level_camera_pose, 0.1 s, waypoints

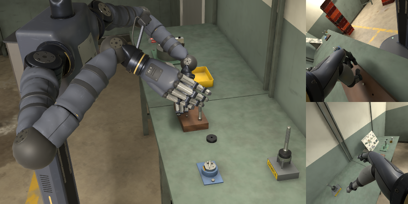R 78 516 909, 72 60 35, 46 -3 -89, 96, tips 15 -12 123, 21 106 124, 4 106 125, -13 107 122, -28 104 102. L 72 965 1453, 0 100 -6, 27 6 96, 6, tips 18 -32 106, 18 -62 108, 6 -44 74, -10 -40 66, -21 -40 59. Base. Camera 1023, -3 53 85, 100 5 0
R519629477572560535546497411096t500500500i500500500m500500500r500500500l500500500 L518741613500600494527506596006t500500500i500500500m500500500r500500500l500500500 B500500500

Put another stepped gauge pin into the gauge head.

R520629477 L523744623498600494541506591006r500499499l500500499 B501500500
